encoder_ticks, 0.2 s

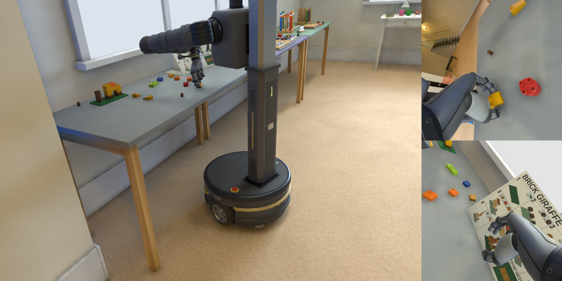R joints 88 58 -86 103 90 -56 0, 558 -204 902, 0 0 -100, 70 71 0, 46, tips 15 16 124, 23 77 126, 6 77 125, -10 40 66, -21 40 59. L joints 80 21 -101 114 109 -101 -144, 281 85 781, -21 -15 -97, 58 -82 0, 34, tips 15 -21 124, 24 -71 126, 6 -70 125, -10 -41 66, -21 -39 60. Torso joints 590. Base. Camera -1044 1208 1266, 67 -60 -44, -69 -72 -6
3045,2706,1075,3220,3067,1412,2045,46,15,16,124,23,77,126,6,77,125,-10,40,66,-21,40,59,2955,2286,895,3347,3287,897,411,34,15,-21,124,24,-71,126,6,-70,125,-10,-41,66,-21,-39,60,590,0,0,2048

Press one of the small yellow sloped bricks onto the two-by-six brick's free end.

3045,2706,1075,3220,3067,1412,2045,46,15,16,124,23,77,126,6,77,125,-10,40,66,-21,40,59,2952,2286,893,3346,3282,899,409,27,15,-24,124,24,-65,126,6,-65,125,-10,-41,65,-21,-39,60,590,0,0,2048
